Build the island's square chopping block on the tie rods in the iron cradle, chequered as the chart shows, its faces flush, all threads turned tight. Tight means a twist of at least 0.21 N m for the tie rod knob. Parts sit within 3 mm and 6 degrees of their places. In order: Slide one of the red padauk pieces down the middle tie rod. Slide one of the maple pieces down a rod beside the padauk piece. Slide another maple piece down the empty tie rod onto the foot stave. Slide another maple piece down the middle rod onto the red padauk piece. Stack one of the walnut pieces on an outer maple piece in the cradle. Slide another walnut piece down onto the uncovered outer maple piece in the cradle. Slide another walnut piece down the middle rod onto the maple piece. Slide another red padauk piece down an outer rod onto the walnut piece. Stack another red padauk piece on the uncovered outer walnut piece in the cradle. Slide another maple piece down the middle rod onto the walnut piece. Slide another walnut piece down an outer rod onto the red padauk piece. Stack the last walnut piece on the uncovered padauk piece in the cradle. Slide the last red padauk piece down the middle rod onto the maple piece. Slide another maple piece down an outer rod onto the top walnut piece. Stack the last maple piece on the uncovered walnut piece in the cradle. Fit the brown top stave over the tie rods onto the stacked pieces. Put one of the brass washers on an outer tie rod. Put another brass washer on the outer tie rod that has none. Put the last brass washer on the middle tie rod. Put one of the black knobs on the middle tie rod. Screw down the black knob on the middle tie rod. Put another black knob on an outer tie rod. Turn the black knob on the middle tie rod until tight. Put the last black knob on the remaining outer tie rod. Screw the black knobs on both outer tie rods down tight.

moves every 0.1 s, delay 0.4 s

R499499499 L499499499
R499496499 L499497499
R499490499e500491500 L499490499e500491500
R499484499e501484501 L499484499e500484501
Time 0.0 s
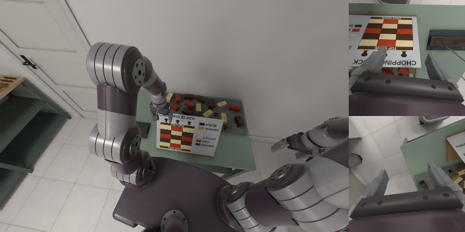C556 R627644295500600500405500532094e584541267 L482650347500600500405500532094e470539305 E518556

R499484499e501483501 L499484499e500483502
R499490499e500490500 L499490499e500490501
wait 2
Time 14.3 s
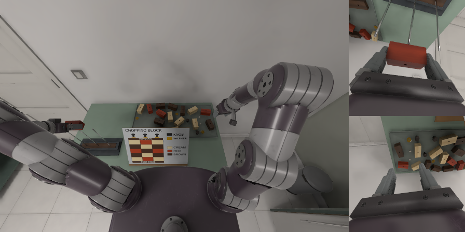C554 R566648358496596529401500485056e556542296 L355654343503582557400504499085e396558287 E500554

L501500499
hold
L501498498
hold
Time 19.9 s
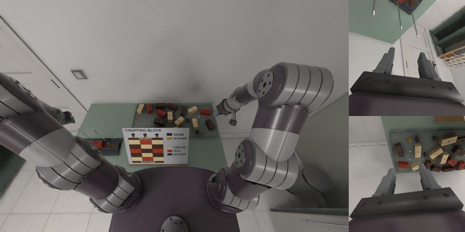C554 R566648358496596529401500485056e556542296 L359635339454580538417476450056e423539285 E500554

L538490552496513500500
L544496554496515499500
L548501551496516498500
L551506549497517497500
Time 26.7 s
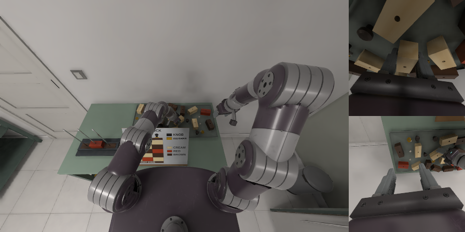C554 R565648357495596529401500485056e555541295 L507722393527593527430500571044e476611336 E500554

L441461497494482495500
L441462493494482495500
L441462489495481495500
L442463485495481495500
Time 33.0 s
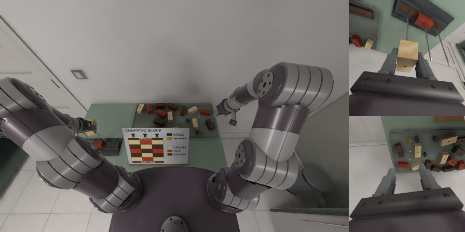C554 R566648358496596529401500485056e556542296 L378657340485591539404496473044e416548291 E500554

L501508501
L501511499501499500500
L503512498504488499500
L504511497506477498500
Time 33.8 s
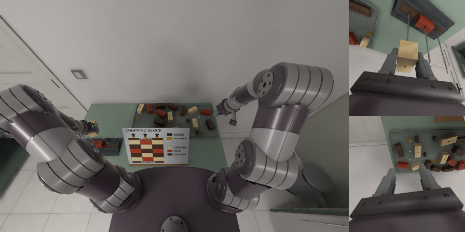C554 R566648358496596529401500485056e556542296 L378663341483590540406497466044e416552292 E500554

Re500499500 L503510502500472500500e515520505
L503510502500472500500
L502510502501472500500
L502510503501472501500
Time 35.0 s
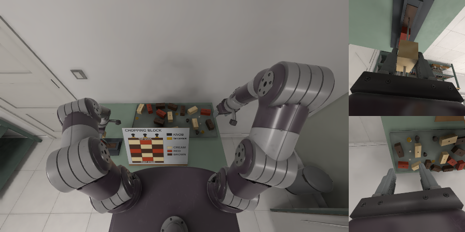C554 R566648358495596529401500485056e556541296 L381679344455589494514500401044e428575304 E500554

L501534499
L501532498501502500500
L501525497501508499500
L502517496500514499500
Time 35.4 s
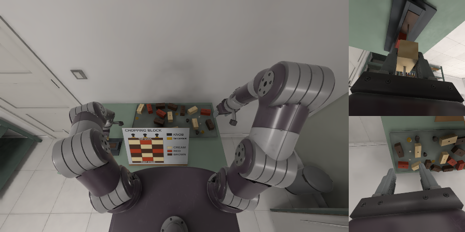C554 R566648358495596529401500485056e556541296 L381692345455589489523500403044e426586310 E500554

L503509496500515499500
L502507496500513500500
L502510497499508500500
L501512498
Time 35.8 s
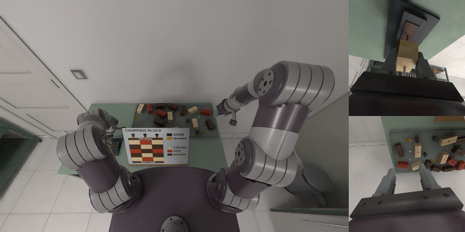C554 R566648358495596529401500485056e556541296 L381705344455589493516500401044e425597312 E500554

L501508498
L501502498
hold
hold
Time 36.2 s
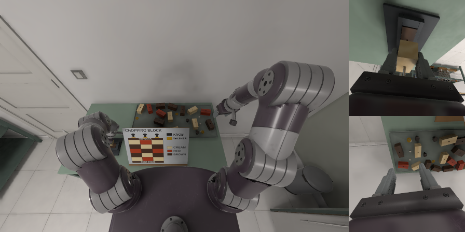C554 R566648358495596529401500485056e556541297 L381710344455589500501500400044e425599310 E500554

L501511499500500500500
L501523499
L500521499500500501500
L500512498500500501512
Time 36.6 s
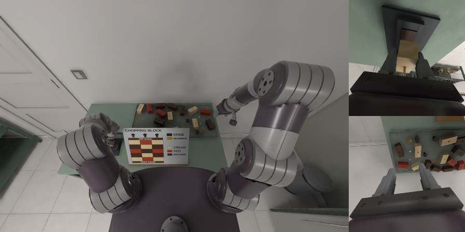C554 R566648358495596529401500485056e556541296 L382712344455589500500500400044e425601310 E500554

L501504498
hold
hold
hold
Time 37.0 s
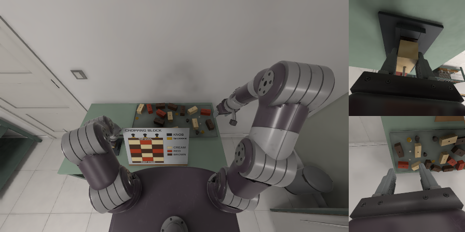C554 R566648358495596529401500485056e556541296 L381719344454589500501500400044e424608311 E500554

hold
hold
hold
L500499500
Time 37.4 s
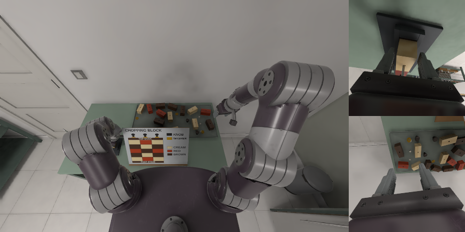C554 R566648358495596529401500485056e556541297 L381720344454589500501500400056e424609312 E500554

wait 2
R506512510500498501500 L500484499500499500500e501487498
R513526523499496501538 L500470500500496500500e502476497
R519537531499494502500 L501468501500488500500
R522544536500493502500 L501469503500482500500
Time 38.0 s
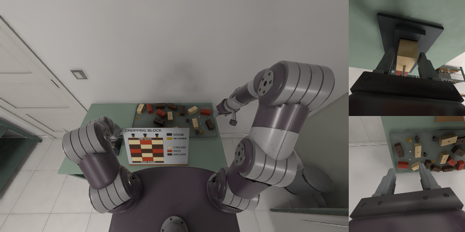C554 R566648358495596529401500485056e556541296 L381720344454589500501500400056e424609312 E500554

R522549536502493502500 L501467502499486499500
R521550534504492503500 L500463500499493499500
R522550531505491503500 L499461498
R523551529507491502500 L500461497
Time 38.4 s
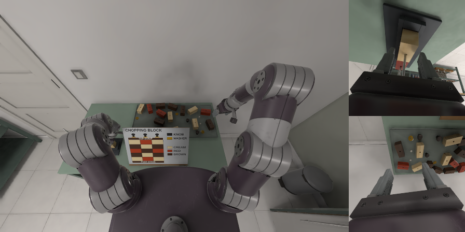C554 R569655365493596528402498481070e561550309 L382712345454589498506501400056e426602312 E500554

R522554527509491502500 L500460497
R521554525511491502500 L501462502499502501500
R519551520512492502500 L508467517500511504500
R517544515512493502500e508535500 L516472535502521507500e521491496
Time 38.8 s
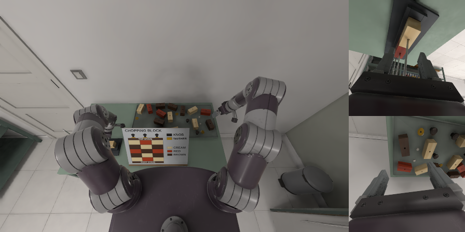C554 R580680382484595528406494467094e572573323 L381695345456589490522500402056e426589311 E500554

R513532510510495501500e511522506 L523479549504529510500e524500498
R509521506507496501500e508531498 L528485557506533511500e522505502
R504511503e498533486 L531488561509533509500
R500503500e495519489 L534490561510531506500
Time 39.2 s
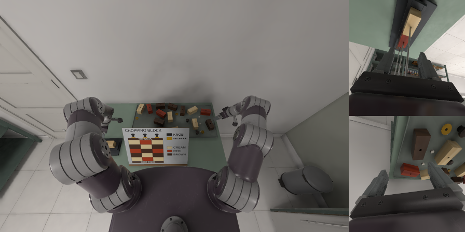C554 R588701392477591536411495455094e581601329 L382681347454588492519501402056e429578308 E500554

Re495511491 L538491558511531503500
Re495511491 L542493555511531501500
Re495511491 L549496550509531499500
Re495511491 L555500544506532497500
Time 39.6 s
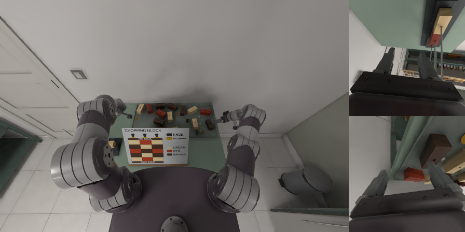C554 R592714396472585544415499448094e584614329 L395672373444579526468509406056e438579308 E500554

R500499499501500500500e495511491 L559506535502532496500
Re495511491 L562513525498532497500
Re495510491 L563522512493532499500
Re494509491 L561530500489531501500
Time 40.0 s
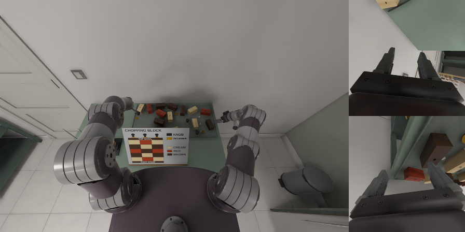C554 R593714396472585544415499448094e585614329 L411669395458572556434518427056e444584309 E500554

Re494510491 L557536489486529503500
Re494510491 L551538482485527506500
Re494510491 L538532480487521507500
Re494510491 L526525482490515506500
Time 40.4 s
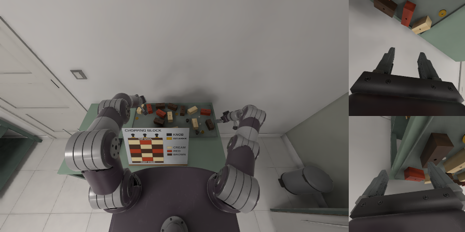C554 R593714396472585545415499448094e585614329 L438673409491573567408520465056e447586317 E500554

Re494510491 L520520484492513506500
Re494510491 L516517485493510505500
Re494510491 L512513489495508504500
Re494510491 L506507494497505503500
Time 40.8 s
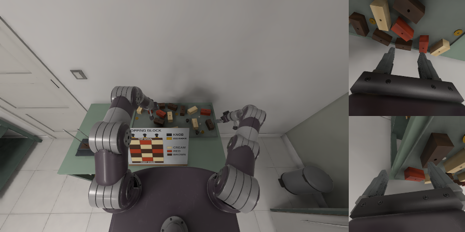C554 R593714396472585545415499448094e585614329 L463690403509587548400508505056e454585332 E500554

Re494510491
Re494510491
Re494510491
Re494510491 L499499499500500500500
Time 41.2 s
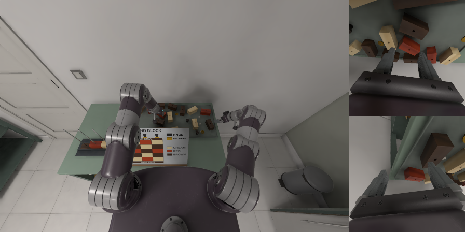C554 R593714396472585545415499448094e585614329 L471699397509592538402501521056e459587337 E500554

Re494510491
Re494510491
Re494510491
Re494510491
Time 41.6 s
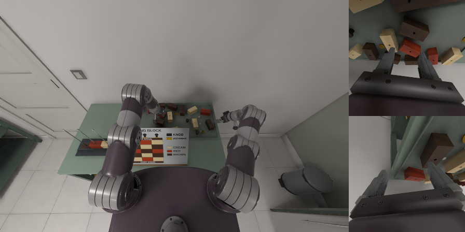C554 R593714396472585545415499448094e585614329 L471699397509593537403500522056e460588337 E500554

Re494510491
Re494510491 L498499498
Re494510491
Re494510491 L498499498
Re494510491
Re494510491
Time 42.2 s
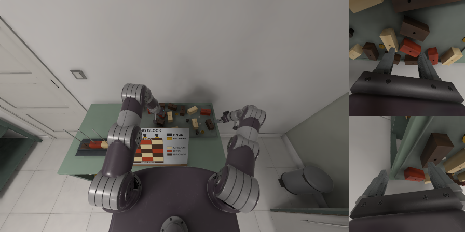C554 R593714396472585545415499448094e585614329 L471699397508593536403500522056e460588337 E500554

Re494510491
hold
hold
B501502500
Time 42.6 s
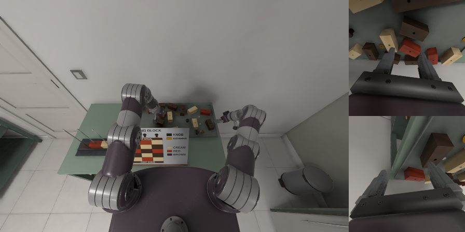C554 R593714396472585545415499448094e585614329 L471699397508593536403500522056e460587337 E500554

B506510500
B513521500
B519532500
B525541500
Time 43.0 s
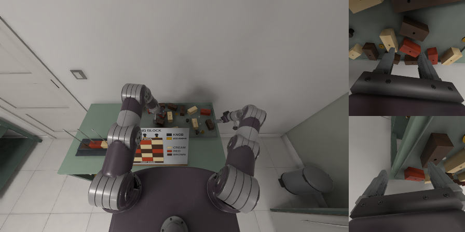C554 R593714396472585545415499448094e585614329 L471699397508593536403500522056e460587337 E500554

B529548500
B531552500
B531552500
B530550500
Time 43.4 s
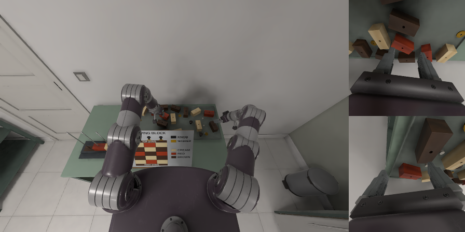C554 R591714397472585545415499448094e585614329 L470699398508593537403500522056e460588337 E500554

B527545500
B522537501
B517528501
B510517500
